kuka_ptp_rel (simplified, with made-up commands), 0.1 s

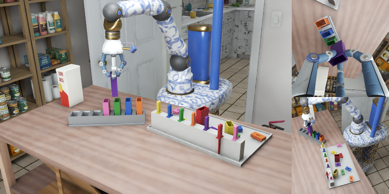R joints -1 26 -3 65 -1 87 14, 574 -17 1210, 4 -4 -100, 96 -27 5, 26, tips 0 -21 146, 18 10 146, -19 10 146. Torso joints 580. Base. Camera 1477 826 1611, -74 -56 -38, -59 81 -4

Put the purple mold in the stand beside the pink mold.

PTP_REL {A1 2.23, A2 1.43, A3 -0.64, A4 -1.62, A5 0.78, A6 -0.08, A7 -0.98}
GRIP(11.3)
